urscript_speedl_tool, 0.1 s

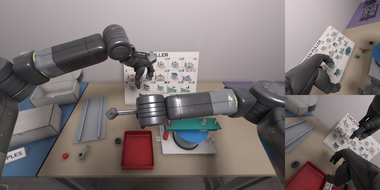R -3 411 308, 0 100 5, -9 -5 99, 40, tips 15 20 124, 24 74 126, 6 74 125, -10 40 66, -21 39 59. L 6 302 433, 3 100 5, -57 5 -82, 63, tips 15 -8 124, 24 -85 125, 7 -86 125, -10 -41 66, -22 -39 60. Base. Camera 548, 0 66 75, 100 0 0

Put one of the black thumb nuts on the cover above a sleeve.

speedl(in_tool([0.248, -0.016, 0.124, -0.03, 0.04, -0.38]), a=5) # right
rq_move(149) # right
set_thumb([0.000, 0.000, 0.000]) # right
set_index([0.000, 0.000, 0.000]) # right
set_middle([0.000, 0.000, 0.000]) # right
set_ring([0.000, 0.000, 0.000]) # right
set_little([0.000, 0.000, 0.000]) # right
speedl(in_tool([-0.004, 0.002, 0.000, 0.00, 0.00, 0.00]), a=5) # left
rq_move(88) # left
set_thumb([0.000, 0.000, 0.000]) # left
set_index([0.000, 0.000, 0.000]) # left
set_middle([0.000, 0.000, 0.000]) # left
set_ring([0.000, 0.000, 0.000]) # left
set_little([0.000, 0.000, 0.000]) # left
set_base([0.000, 0.000, 0.00])
